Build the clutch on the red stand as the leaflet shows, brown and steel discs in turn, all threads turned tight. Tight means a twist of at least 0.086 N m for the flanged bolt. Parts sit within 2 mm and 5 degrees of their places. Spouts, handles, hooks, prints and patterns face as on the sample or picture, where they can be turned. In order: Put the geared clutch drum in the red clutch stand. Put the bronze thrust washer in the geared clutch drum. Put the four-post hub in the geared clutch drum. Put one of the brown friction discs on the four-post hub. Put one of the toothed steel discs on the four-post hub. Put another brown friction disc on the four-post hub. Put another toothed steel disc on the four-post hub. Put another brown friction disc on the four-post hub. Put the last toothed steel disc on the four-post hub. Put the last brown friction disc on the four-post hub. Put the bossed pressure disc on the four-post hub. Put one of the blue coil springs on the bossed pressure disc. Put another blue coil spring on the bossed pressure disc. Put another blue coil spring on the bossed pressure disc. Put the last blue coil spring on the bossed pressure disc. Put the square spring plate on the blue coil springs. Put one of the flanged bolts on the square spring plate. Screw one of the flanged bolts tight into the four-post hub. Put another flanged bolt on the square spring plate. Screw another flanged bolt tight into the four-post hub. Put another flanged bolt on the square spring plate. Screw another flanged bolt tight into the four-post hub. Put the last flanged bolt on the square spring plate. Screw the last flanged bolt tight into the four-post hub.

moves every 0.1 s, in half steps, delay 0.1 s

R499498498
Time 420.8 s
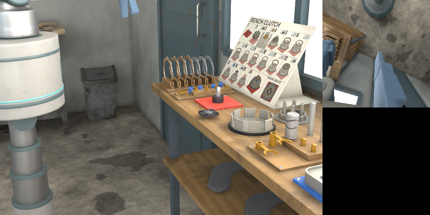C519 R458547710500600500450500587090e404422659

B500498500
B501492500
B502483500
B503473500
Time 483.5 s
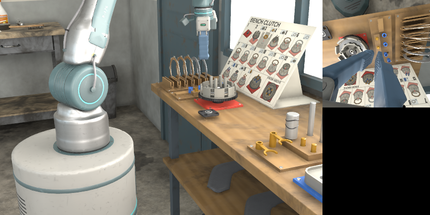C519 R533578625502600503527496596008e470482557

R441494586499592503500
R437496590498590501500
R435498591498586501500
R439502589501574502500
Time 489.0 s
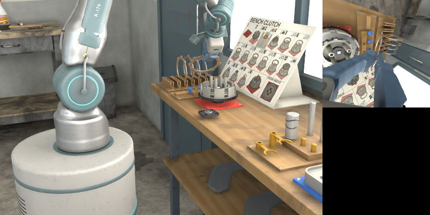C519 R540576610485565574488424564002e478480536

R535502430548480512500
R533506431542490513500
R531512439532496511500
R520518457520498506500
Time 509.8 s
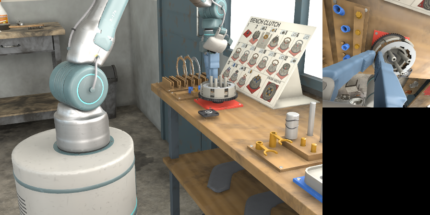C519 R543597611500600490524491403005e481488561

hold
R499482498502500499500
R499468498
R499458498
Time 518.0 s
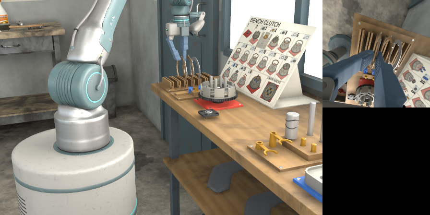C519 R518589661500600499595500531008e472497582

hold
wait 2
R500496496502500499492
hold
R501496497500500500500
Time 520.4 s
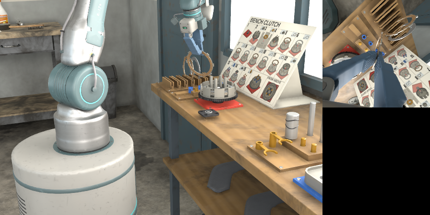C519 R534577628518594531549465580002e461476545

R522496454532464484500
R520496457532466487500
R518496458532466489500
R518496458534464493500
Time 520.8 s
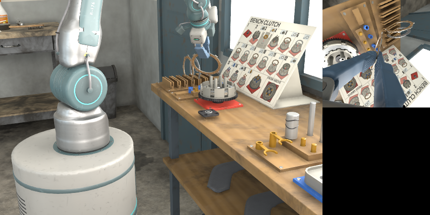C519 R539576619516581556524442578002e461475537

R519496456537462493500
R521496450542460495500
R522498443546458498500
R523500436547458502500
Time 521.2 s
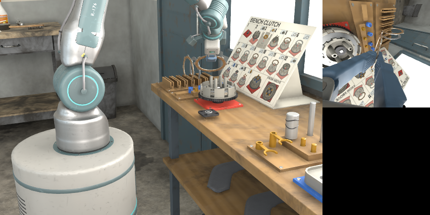C519 R543576609502562578502422562002e474478535

R524502433545460505500
R520508435538464506500
R516512441529470506500
R510518460518480505500
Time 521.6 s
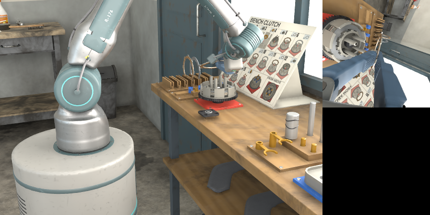C519 R549577595478536591491407535002e496489530

R505520478510488502500
R498512492
R496504497
hold
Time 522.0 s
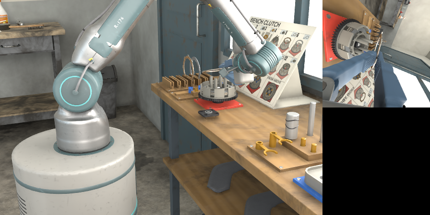C519 R550580591471529591491404528002e502493528

hold
hold
hold
R495498504
hold
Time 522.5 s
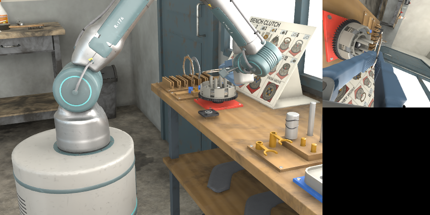C519 R550581591471530591490405528002e502493528

R495498504
hold
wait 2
R498510501499498498500
R498524501497498499500
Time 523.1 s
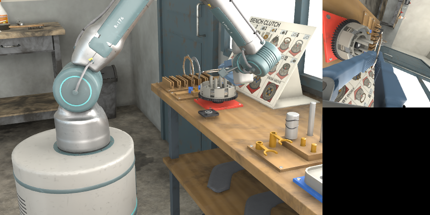C519 R550581591471530591490405528002e503494529

R496530502497498499500
R496526502
R496522502
R498518501
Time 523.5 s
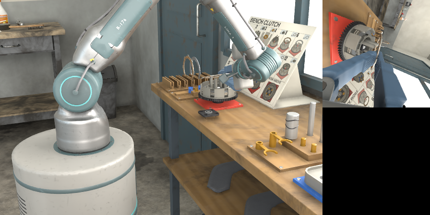C519 R550587592470531590489405530002e506496529

R496514502
R496512502
hold
R498502501
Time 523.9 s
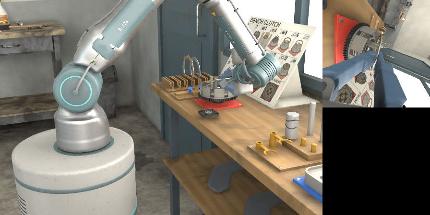C519 R550590592470531590489405530002e507498530

hold
hold
R497496499500500500510
hold
hold
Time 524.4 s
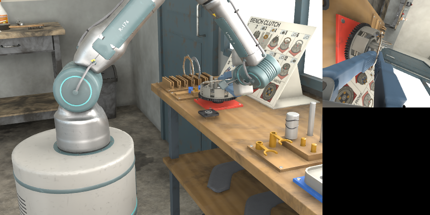C519 R550590592470531590490405530002e508498529

R502496486
R507502472
R513498458500500500494
R515492457
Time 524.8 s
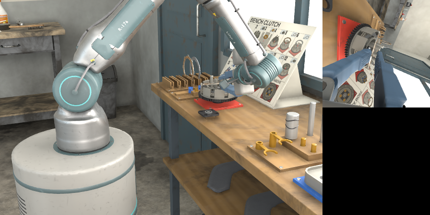C519 R551590588470531590489405529015e508498527

R508478474497498499500
R497466499495496498500
R486462531490486494500
R479464554485478492500
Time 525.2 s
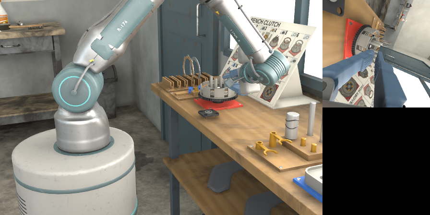C519 R552585584468534589488406532007e505495527

R475470572479468488500
R471474578473462484500
R469482579473458480500
R470486576474456477500
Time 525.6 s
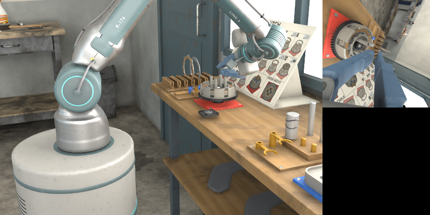C519 R547580599453551572471414542007e500493539

R473490573474454475500
R475492572475454472500
R475494572478452468500
R475494572480452467500
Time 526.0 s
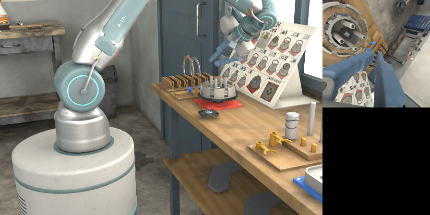C519 R542578614445572543442430542007e497495553

R477496573484450466500
R478498575486450462500
R478498579490448460500
R478498584494448459500
